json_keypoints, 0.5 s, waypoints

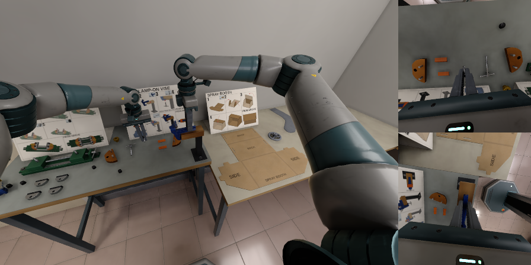R 624 -129 1105, 0 0 -100, -100 0 0, 12. L 761 104 978, 5 1 -100, -9 100 0, 6. Base. Camera 138 -26 1484, 73 -23 -64, -30 -96 0
{"right": {"points": [623.5, -129.0, 1225.0, 639.9, -128.8, 1105.0, 607.6, -128.8, 1104.9]}, "left": {"points": [754.1, 102.8, 1097.8, 759.4, 116.9, 978.0, 761.9, 90.7, 977.9]}, "base": [0.0, 0.0, 0.000]}

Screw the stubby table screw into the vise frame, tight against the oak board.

{"right": {"points": [623.7, -130.0, 1221.2, 633.5, -128.9, 1101.2, 613.2, -128.9, 1101.3]}, "left": {"points": [686.1, 111.3, 1107.1, 697.0, 98.9, 987.8, 703.2, 79.9, 992.2]}, "base": [0.0, -0.1, 0.000]}
